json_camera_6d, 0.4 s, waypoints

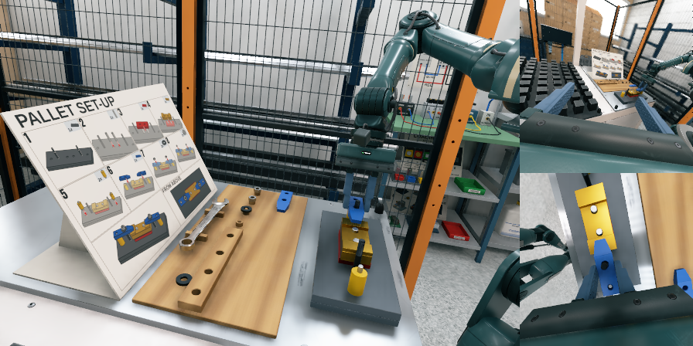R 199 65 680, -14 99 8, -97 -16 18, 30. L 362 122 14, -72 -25 65, 70 -23 68, 110. Base. Camera 376, 8 -93 -37
{"right": {"position": [0.199, 0.065, 0.680], "rotation": [-0.195, 0.049, -0.980, -0.970, -0.155, 0.185], "gripper": 0.030}, "left": {"position": [0.362, 0.122, 0.014], "rotation": [0.014, -0.941, -0.339, 0.695, -0.235, 0.679], "gripper": 0.110}, "base": [0.000, 0.000, 0.000]}

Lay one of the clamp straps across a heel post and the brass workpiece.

{"right": {"position": [0.199, 0.066, 0.681], "rotation": [-0.195, 0.048, -0.980, -0.970, -0.156, 0.185], "gripper": 0.021}, "left": {"position": [0.361, 0.122, 0.014], "rotation": [0.013, -0.940, -0.340, 0.695, -0.236, 0.679], "gripper": 0.110}, "base": [0.000, 0.000, 0.000]}
